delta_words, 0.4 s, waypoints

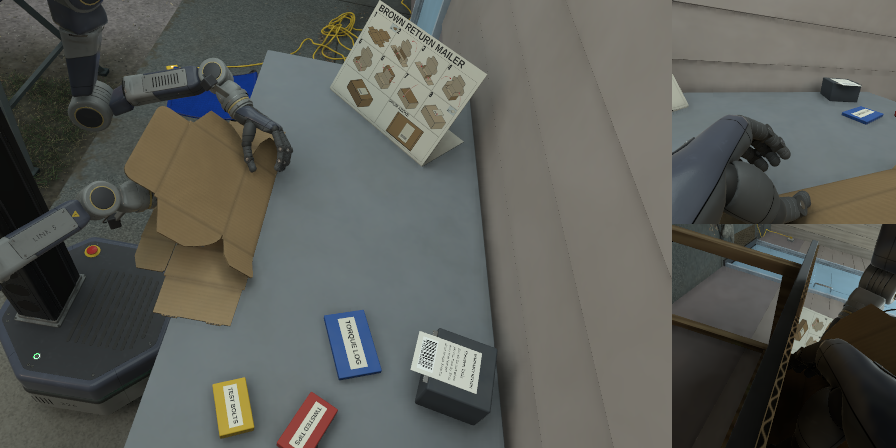R -135 831 697, 91 40 -7, 11 -7 99, 96, tips 13 -9 123, 21 100 126, 4 106 126, -12 107 122, -28 103 103. L -40 791 781, 12 64 -76, -94 31 11, 41, tips 22 -23 124, 21 -78 125, 4 -78 125, -12 -79 122, -28 -81 109. Base. Camera 1663, 12 77 62, 99 -15 0

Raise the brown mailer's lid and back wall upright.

R right 1 down 7 near 3 tipnear 1 tipleft 1 close 14t506501500i505491502m500500500l499502499 L down 19 near 2 tipaway 1 open 16t487517499i500500500r500500500l500500500
